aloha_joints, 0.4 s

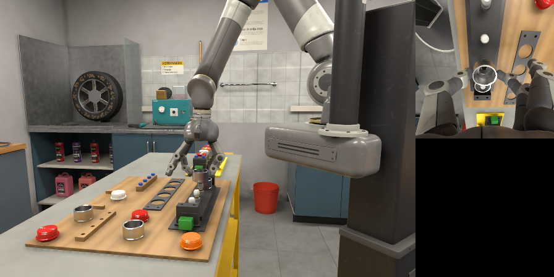R joints -13 24 19 132 -24 27 -9, 404 204 118, 3 3 -100, 68 73 4, 48, tips 0 -37 175, 30 98 175, 0 34 177, -30 105 172. Torso joints 859. Base. Camera -388 689 369, 83 -54 -15, -55 -84 -1
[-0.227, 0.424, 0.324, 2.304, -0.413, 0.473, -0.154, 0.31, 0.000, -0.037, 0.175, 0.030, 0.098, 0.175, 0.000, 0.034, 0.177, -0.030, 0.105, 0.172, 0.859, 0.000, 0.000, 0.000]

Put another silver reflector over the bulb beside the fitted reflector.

[-0.237, 0.441, 0.312, 2.304, -0.419, 0.454, -0.141, 0.22, 0.000, -0.026, 0.173, 0.030, 0.099, 0.175, 0.000, 0.018, 0.173, -0.030, 0.104, 0.173, 0.859, 0.000, 0.000, 0.000]
